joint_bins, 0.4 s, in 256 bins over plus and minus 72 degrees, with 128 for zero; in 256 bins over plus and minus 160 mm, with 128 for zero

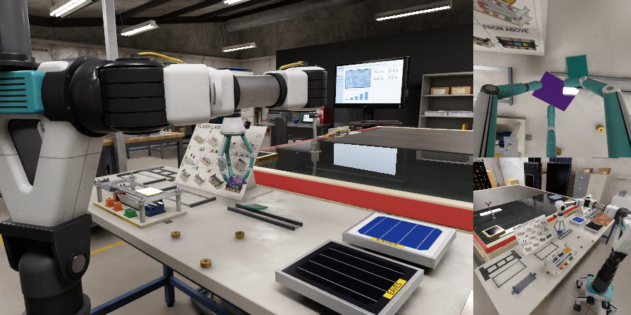R joints 94 40 -91 82 -89 91 2, 591 -173 112, 1 -1 -100, -77 -64 0, 50, tips 0 -28 198, 29 15 199, -30 15 199. Torso joints 373. Base. Camera -424 -527 374, 93 32 -18, 32 -95 -2

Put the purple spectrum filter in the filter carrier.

130 112 129 132 131 128 139 52 128 128 128 128 128 128 128 128 128 130 128 128 128
